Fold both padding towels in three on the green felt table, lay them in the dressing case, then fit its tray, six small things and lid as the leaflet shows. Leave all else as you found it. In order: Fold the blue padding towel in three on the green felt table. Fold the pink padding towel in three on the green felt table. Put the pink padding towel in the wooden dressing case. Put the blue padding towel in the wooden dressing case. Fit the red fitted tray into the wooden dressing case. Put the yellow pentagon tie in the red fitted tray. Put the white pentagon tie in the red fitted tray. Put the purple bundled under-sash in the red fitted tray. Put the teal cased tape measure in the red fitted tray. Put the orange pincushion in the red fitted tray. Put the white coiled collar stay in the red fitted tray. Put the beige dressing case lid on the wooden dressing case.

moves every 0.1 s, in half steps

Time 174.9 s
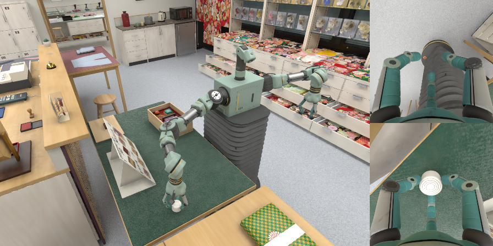C533 R476723430496600496422499562044t500468647i527515646m477513646e465667502 L685689568501600500503500400050t500533646i528483647m471484646e715645629

R563450594500492500500
R567456598502492499500
R567458598502492499500
R567458598502492499500
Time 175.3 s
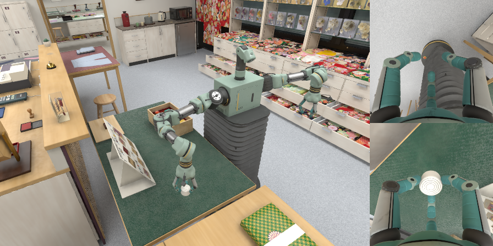C533 R487715447496600495419499558044t500468647i527515646m477513646e456659512 L685689568501600500503500400050t500533646i528483647m471484646e715645629

R567458598501492497500
R565458599501490497500
R565458599501490497500
R566458597502490499500
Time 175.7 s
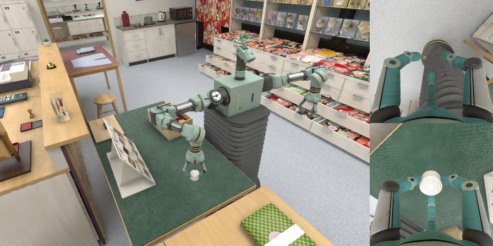C533 R499707464496600495415500553044t500468647i527515646m477513646e452653518 L685689568501600500503500400050t500533646i528483647m471484646e715645629

R566458597502492499500
R564458593502492499500
R560460588502492499500
R547468572
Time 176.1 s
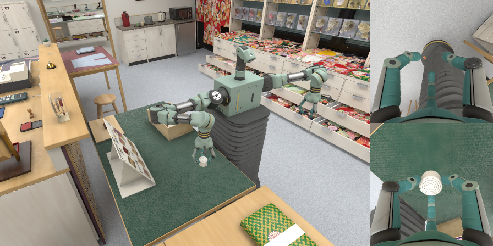C533 R511700481496600495413499549044t500468647i527515646m477513646e452652518 L685689568501600500503500400050t500533646i528483647m471484646e715645629

R533478553500496500500
R518488527
R508494512
hold
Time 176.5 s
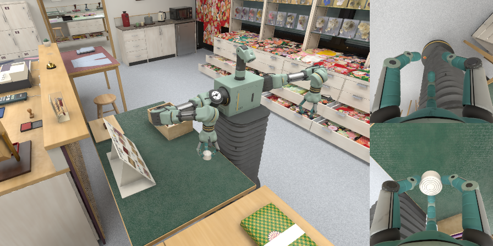C533 R516698488496600495412499547044t500468647i527515646m477513646e454654515 L685689568501600500503500400050t500533646i528483647m471484646e715645629

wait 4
R498498501
hold
hold
hold
B497500499
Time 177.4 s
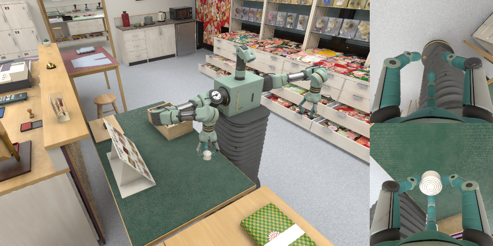C533 R515698488497600495412499547044t500468647i527515646m477513646e453654515 L685689568501600500503500400050t500533646i528483647m471484646e715645629

B488500497
B476500493
R494496510 B463500490
B452500487
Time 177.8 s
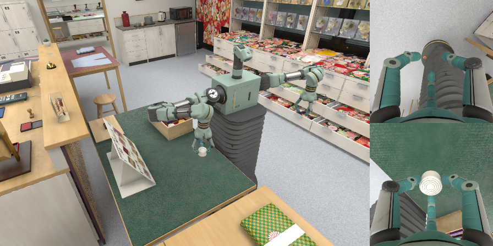C533 R508698499496600495413499549044t500468647i527515646m477513646e447653526 L679689575501600500500500400050t500533646i528483647m471484646e711645635

R494496510499500498500 B443500485
R498498505 B437500483
B434500482
B435500481
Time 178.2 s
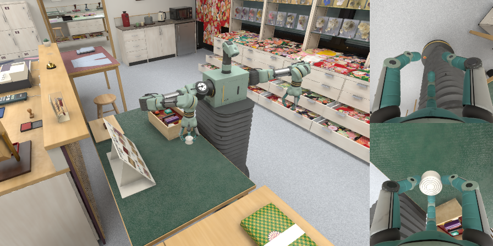C533 R489698526497600495415500553044t500468647i527515646m477513646e432653555 L664689594501600500495500400050t500533646i528483647m471484646e700645651

B438500482
B444500484
B452500487
B462500490
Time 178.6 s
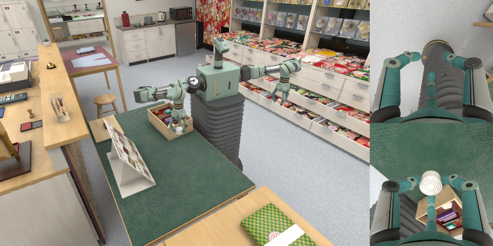C533 R475697550497600495418500557044t500468647i527515646m477513646e418654582 L653688610501600500491500400050t500533646i528483647m471484646e691645665

B474500493
B487500496
B492499498
B487498496
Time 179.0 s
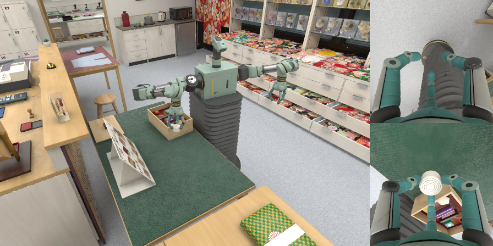C533 R472698556496600496418499558044t500468647i527515646m477513646e414654591 L651689614501600500490500401050t500533646i528483647m471484646e688645670

B474496493
B461495489
B449494486
B441493484
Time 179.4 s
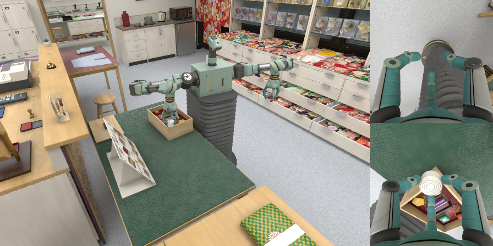C533 R462697571496600496420499560044t500468647i527515646m477513646e405653609 L642689623501600500487500401050t500533646i528483647m471484646e681645680

B436492483
B435492482
B437492482
B440492483
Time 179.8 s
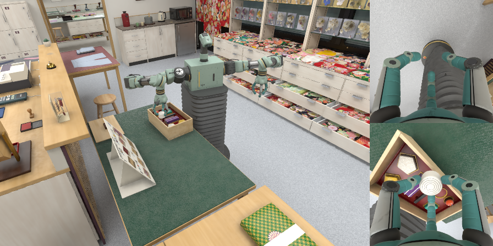C533 R444698599496600496423500564044t500468647i527515646m477513646e390654639 L627689643501600500482500402050t500533646i528483647m471484646e669645696

B446493485
B455494487
B466496490
B478497494
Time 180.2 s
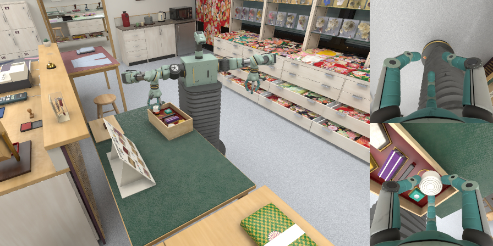C533 R432697623496600496426500567044t500468647i527515646m477513646e379654662 L616688659501600500478500403050t500533646i528483647m471484646e661645708

B490499498
hold
hold
hold
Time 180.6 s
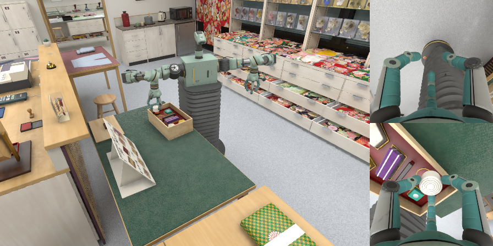C533 R432698622496600497426499567044t500468647i527515646m477513646e378654665 L616689658501600500478500403050t500533646i528483647m471484646e660645710

hold
hold
hold
hold
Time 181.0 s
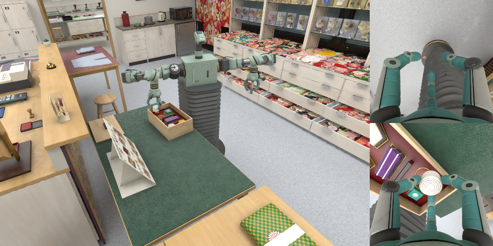C533 R431697623496600496426500567044t500468647i527515646m477513646e378654666 L616689659501600500478500403050t500533646i528483647m471484646e660645711

hold
R501478502500498500500
R500458504500494500500
R502456504500480500500
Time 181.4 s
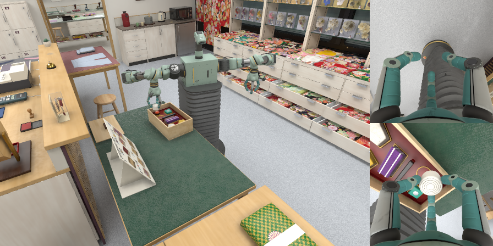C533 R432694623496600496425499566044t500468647i527515646m477513646e379654664 L616689659501600500478500403050t500533646i528483647m471484646e660645710

R504474504500468500500
R506492504500460500500
R506504504500458500500
R506508504500458500500
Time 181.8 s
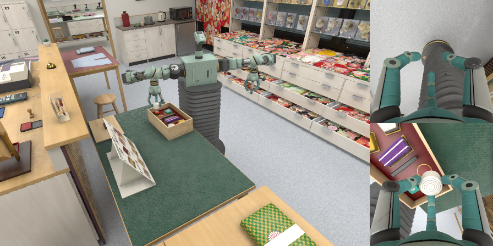C533 R433692623497600495411499545044t500468647i527515646m477513646e379655663 L616689659501600500478500403050t500533646i528483647m471484646e660645710

R505510506500458500500
R505510506500458500500
R505510506500456500500
R507510505500456500500
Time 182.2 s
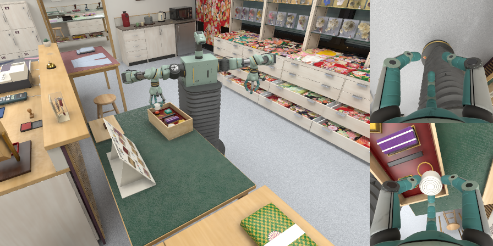C533 R434694624498600495402499519044t500468647i527515646m477513646e379654664 L616689659501600500478500403050t500533646i528483647m471484646e660645710

R506508504500458500500
R506508504499458498500
R504510504499458498500
R505510506500458500500
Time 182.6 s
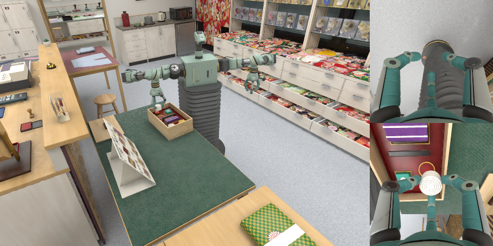C533 R435696624500600494400500493044t500468647i527515646m477513646e378653666 L616689659501600500478500403050t500533646i528483647m471484646e660645710

R505510506500458500500
R507508505500456500500
R506508504500456500500
R506508504500458500500
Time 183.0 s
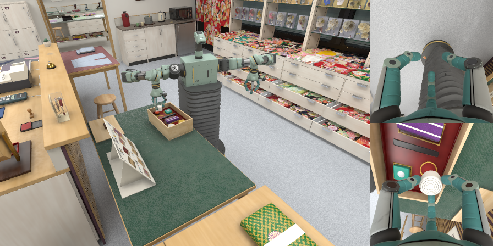C533 R436698625501600495406500465044t500468647i527515646m477513646e378653666 L616689659501600500478500403050t500533646i528483647m471484646e660645710

R506510504500458500500
R506510504500458500500
R506512504500460500500
R504516504499466498500
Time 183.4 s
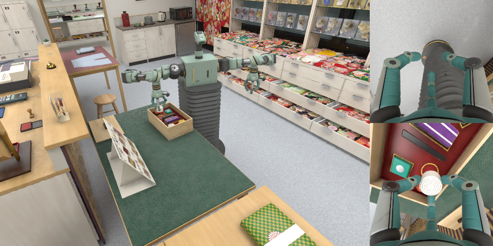C533 R438701625503600495418500443044t500468647i527515646m477513646e378653666 L616689659501600500478500403050t500533646i528483647m471484646e660645710

R503518505499476498500
R502514504500486500500
hold
hold
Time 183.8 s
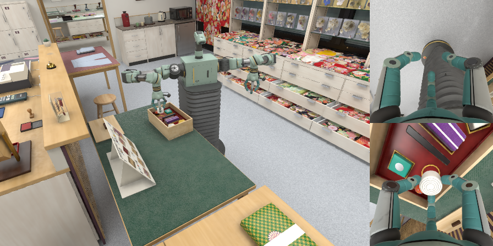C533 R438703625503600496424500436044t500468647i527515646m477513646e378653666 L616689659501600500478500403050t500533646i528483647m471484646e660645710

hold
hold
R496520504
R491542504498500501500
R492554506
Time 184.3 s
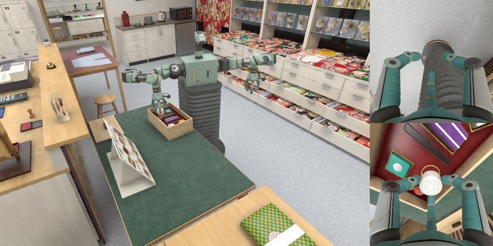C533 R437707625503600496423500436044t500468647i527515646m477513646e378652667 L616689659501600500478500403050t500533646i528483647m471484646e660645710

R496550504
R499540503
R499530503
R501516502
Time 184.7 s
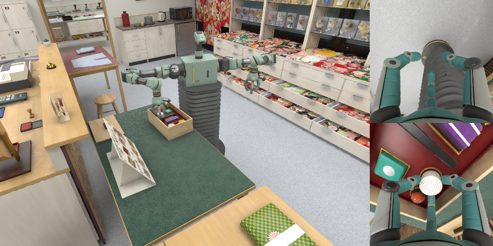C533 R437715626503600495424499436044t500468647i527515646m477513646e377652668 L616689659501600500478500403050t500533646i528483647m471484646e660645710

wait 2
R499498503
hold
Rt500493500i506503500m493504500
Rt500488500i507504500m494503500
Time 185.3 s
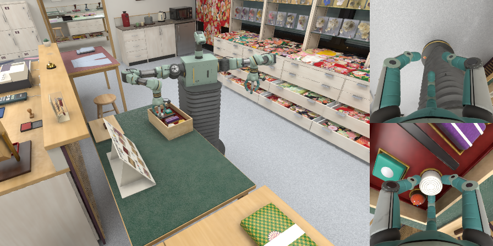C533 R437716626503600495423499436045t500467647i528515646m477514646e377652668 L616689659501600500478500403050t500533646i528483647m471484646e660645710

Rt500488500i507504500m495503499
Rt500495500i504503500m495503500
Rt500502500i500501500m498501500
hold
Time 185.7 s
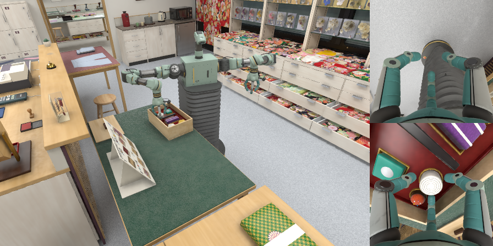C533 R437716626503600495423499436061t500457647i534519646m470517646e377652668 L616689659501600500478500403050t500533646i528483647m471484646e660645710

Rt500503500
Ri499500501
hold
hold
R498470501500502500500
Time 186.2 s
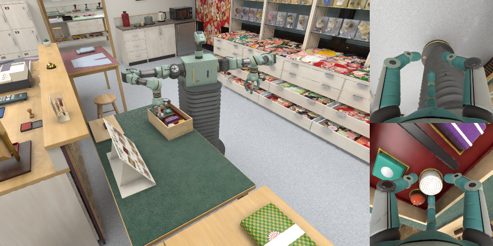C533 R437716626503600495423499436059t500460647i533519647m470517646e377652668 L616689659501600500478500403050t500533646i528483647m471484646e660645710

R496444502500504500500
R485426501500514500500
R470432499500526500500
R457454499500538500500
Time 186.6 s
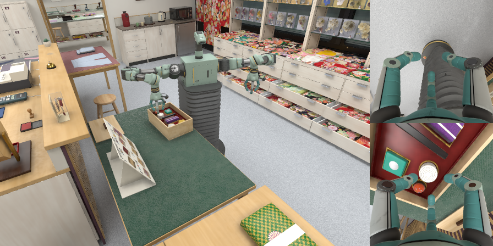C533 R434704625502600495417499444059t500460647i533519647m470517646e377649671 L616689659501600500478500403050t500533646i528483647m471484646e660645710

R451478500500544500500e493476539
R450492498500546500500e493480539
R450498498500544500500
R450498498500544500500
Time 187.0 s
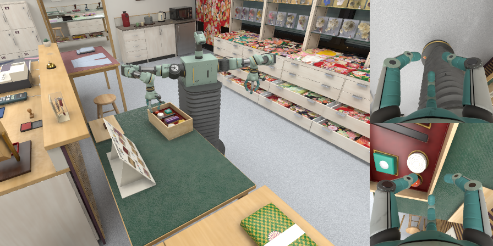C533 R424703625501600495405500470059t500460647i533519647m470517646e376644678 L616689659501600500478500403050t500533646i528483647m471484646e660645710

R450498498500544500500
R450498498500546500500
R450498498501546502500
R451498500501546502500
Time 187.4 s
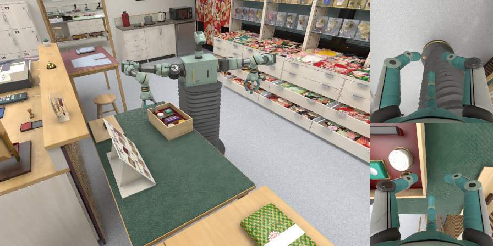C533 R415703624500600495400499498059t500460647i533519647m470517646e376641684 L616689659501600500478500403050t500533646i528483647m471484646e660645710

R450498498500544500500
R450498498500544500500
R450498498500544500500
R450496498501544502500
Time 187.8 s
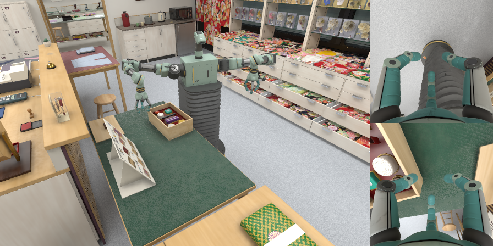C533 R406703623498600496404500526059t500460647i533519647m470517646e376639688 L616689659501600500478500403050t500533646i528483647m471484646e660645710

R450496498500544500500
R452498497500544500500e498504510
R451500500500546500500
R450500498500546500500
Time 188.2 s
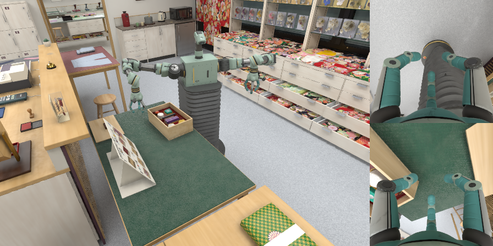C533 R397703623498600497415500553059t500460647i533519647m470517646e375638691 L616689659501600500478500403050t500533646i528483647m471484646e660645710

R450500498500546500500
R452502497500544500500
R453502499500544500500
R450502498500544500500
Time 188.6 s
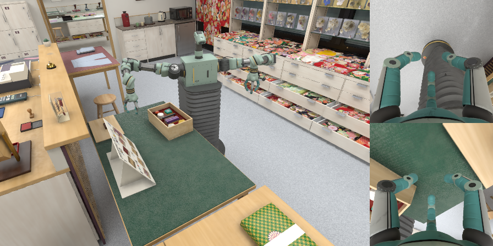C533 R388704622497600498433500575059t500460647i533519647m470517646e375638692 L616689659501600500478500403050t500533646i528483647m471484646e660645710

R450502498500544500500
R450502498500544500500
R453502499500544500500e498510496
R453502499500544500500e498510496
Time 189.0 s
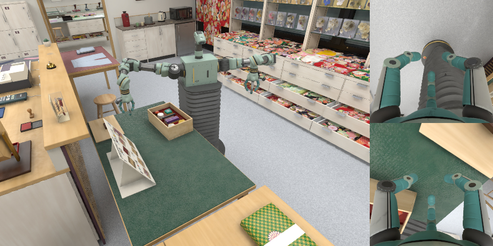C533 R378705621497600499457500590059t500460647i533519647m470517646e375638692 L616689659501600500478500403050t500533646i528483647m471484646e660645710

R450502498500546500500e498512492
R450502498500546500500
R450502498500546500500
R451502500500544500500
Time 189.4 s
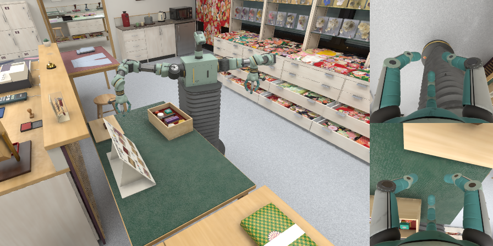C533 R369706621498600500485500599059t500460647i533519647m470517646e375640691 L616689659501600500478500403050t500533646i528483647m471484646e660646710

R451502500500544500500
R453502499500544500500
R452502497500544500500
R452502497500544500500
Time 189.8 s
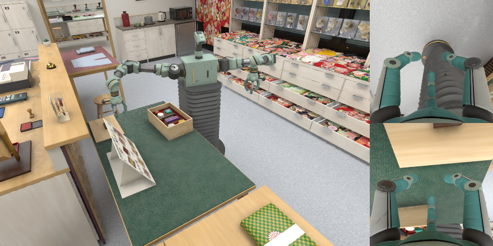C533 R361707620498600501509499600059t500460647i533519647m470517646e375641689 L616689659501600500478500403050t500533646i528483647m471484646e660645710

R450502498500544500500
R451502500500546500500
R453502499500546500500
R453502499498544501500
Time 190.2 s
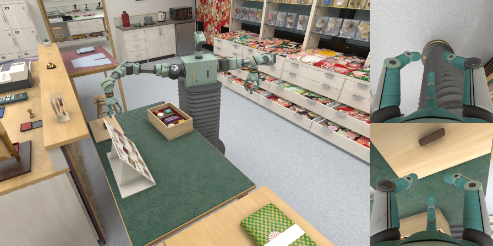C533 R351708620499600501541499591059t500460647i533519647m470517646e375643685 L616689659501600500478500403050t500533646i528483647m471484646e660645710

R452500497498544501500
R450502498498544501500 L502498504
R450502498500544500500
R451502500500544500500
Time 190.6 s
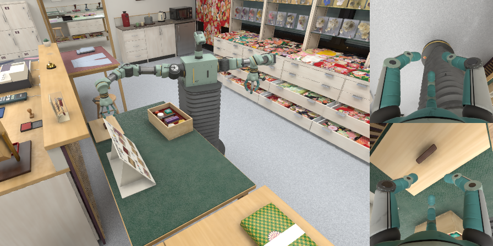C533 R342709619500600501564499577059t500460647i533519647m470517646e375645681 L616689659501600500478500403050t500533646i528483647m471484646e660645710

R453500499500544500500
R453500499498544501500
R454500498500542500500
R463500498500534500500
